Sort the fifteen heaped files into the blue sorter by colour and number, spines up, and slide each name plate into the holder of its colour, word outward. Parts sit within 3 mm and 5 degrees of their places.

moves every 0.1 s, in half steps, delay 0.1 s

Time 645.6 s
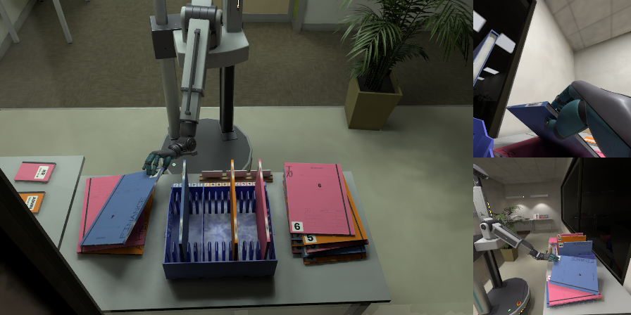C550 R424806482464532413439421496005t516539622i521560622m504560622r487558620l472576607e459798547

R457442507508548473500
R449444506514542469500
R443448508521536463500m500495498r501496499
R437452509523530460500m500493497r501495498
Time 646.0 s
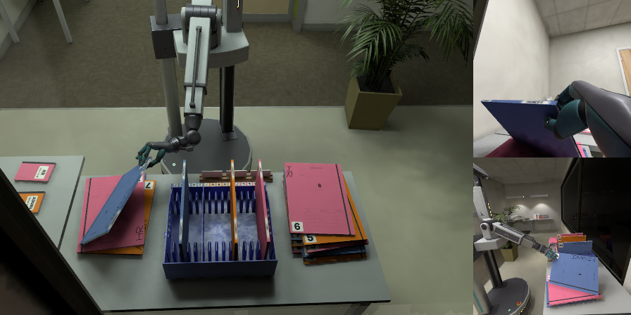C550 R414795484447547429425435514005t517540621i521560622m504559622r487557620l472576607e460778539

R431454511525524458500m500492497r501494498
R425460510523518456500
R419464512522514454500
R411470515520512451500t501520491
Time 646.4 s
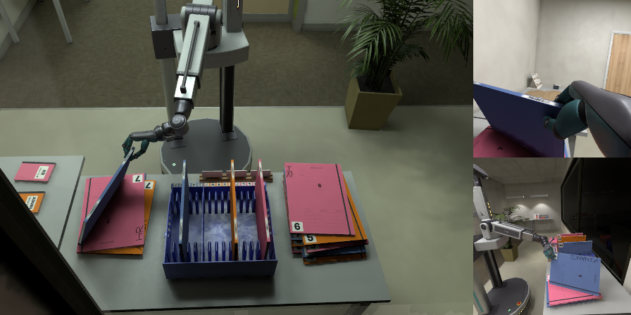C550 R399787487456573447410459518004t518540621i521560622m503558622r487556620l472576607e447755535

R406476517516508451500
R412484517507504456500
R429492515501502464500
R459496507500500480500
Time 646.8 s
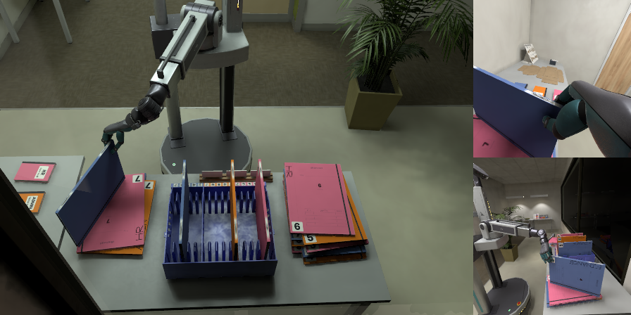C550 R382784491481587455403490520004t518540621i521561622m503558622r487555619l472576607e425741535

R486498501
hold
hold
Rt500510496i500495499m500497499r500498499
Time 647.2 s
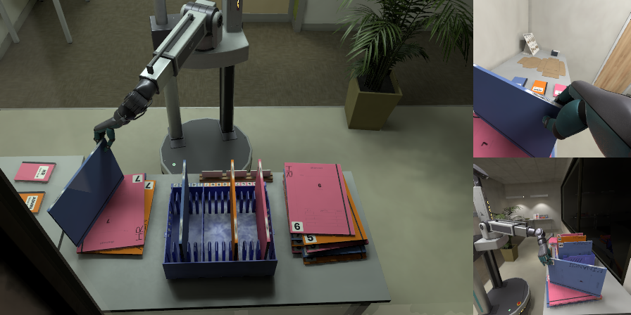C550 R379783492487588454402495520004t518540621i521561622m503558622r487555619l472576607e422740535

Rt499500500i500499500m500501500r500501500
Rt500499500i500501500l500501500
Rr500501500
Rt501500499i500502500m500501499r500501500l500502500
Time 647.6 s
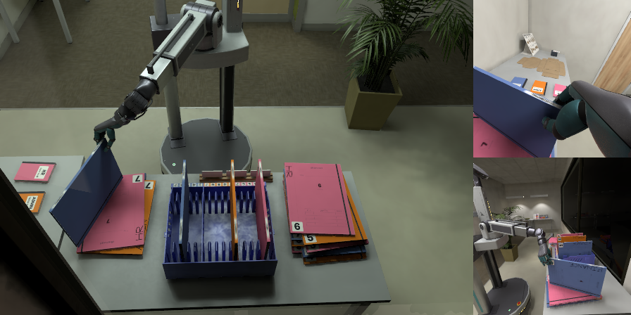C550 R379783492486588455402495520008t518538622i521562623m503559622r487557620l472576607e422740535

Rm500501500r500501500l500502500
Rt500496499i500505500m500505500r500505500l500505499
Rt498493500i500503500m500505501r500507500l501502500
Rm501504501r500507500l501499500
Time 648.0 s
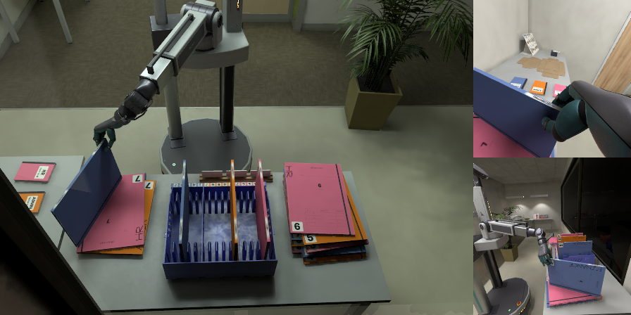C550 R379783492486588455402495520015t518535621i521566623m503563622r487561620l472580607e422740535

Rt498496501i500499500l501496501
R499500482502500502500l500496501
R498496452506500504500t499499500l500496501
R494492421510500507500l500497500
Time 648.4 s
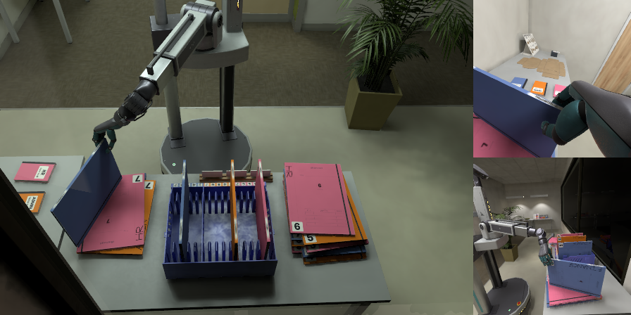C550 R378783488485589456402493520019t516531622i521565623m504565623r487565620l472576608e422740530

R493490405511498509500l500497500
R494490397511498509500t499500500l500497500
R494488397511498509500l500497500
R493490405511498509500l500497500
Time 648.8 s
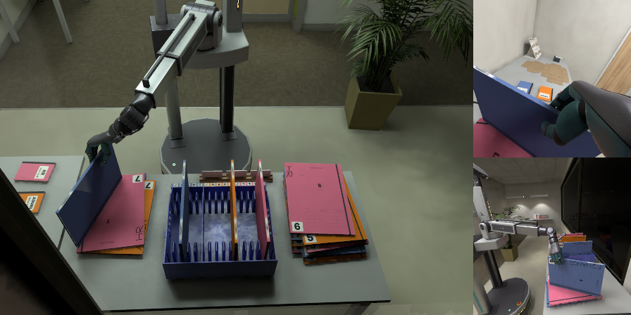C550 R376781468480591464403486518020t515530622i521565623m504565623r487565620l472572608e421739507

R494490415510498507500l500497500
R495492439506498504500l500497500
R498496472
Rl500498500
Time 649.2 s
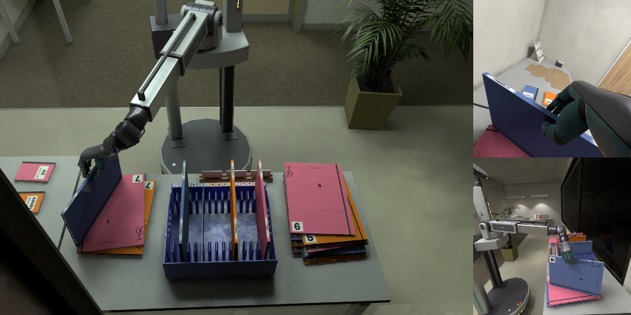C550 R375780455478592469403482516020t515530622i521565623m504565623r487565620l472568608e420738493

R502500500500500502500
hold
hold
hold
